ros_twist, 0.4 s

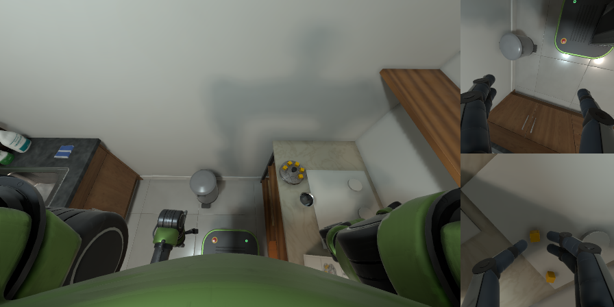R 179 -641 907, 5 -2 -100, 87 -49 5, 30, tips 0 -24 145, 12 23 146, -12 23 147. L 172 230 953, 28 9 -96, -96 -6 -28, 126, tips 0 75 145, 12 -74 147, -12 -74 147. Base. Camera 97 -1 1821, 50 1 -87, 3 -100 0

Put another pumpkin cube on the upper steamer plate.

right_twist: {linear: {x: -0.008, y: -0.006, z: -0.027}, angular: {x: 0.01, y: 0.01, z: -0.02}}
right_gripper: {position: 0.030}
right_thumb: {thumb_x: 0.000, thumb_y: 0.000, thumb_z: 0.000}
right_index: {index_x: 0.000, index_y: 0.000, index_z: 0.000}
right_middle: {middle_x: 0.000, middle_y: 0.000, middle_z: 0.000}
left_twist: {linear: {x: 0.000, y: -0.001, z: 0.000}, angular: {x: 0.00, y: 0.00, z: 0.00}}
left_gripper: {position: 0.126}
left_thumb: {thumb_x: 0.000, thumb_y: 0.000, thumb_z: 0.000}
left_index: {index_x: 0.000, index_y: 0.000, index_z: 0.000}
left_middle: {middle_x: 0.000, middle_y: 0.000, middle_z: 0.000}
cmd_vel: {linear: {x: 0.000, y: 0.000}, angular: {z: 0.000}}
